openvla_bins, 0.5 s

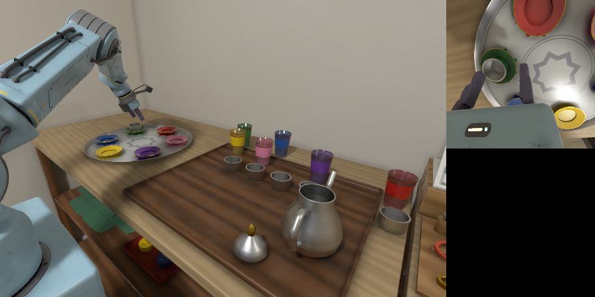R -349 -132 990, 30 71 64, 72 26 -64, 64. Base. Camera 346, 0 -92 -39

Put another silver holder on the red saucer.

200 145 64 128 161 142 227 128 128 128
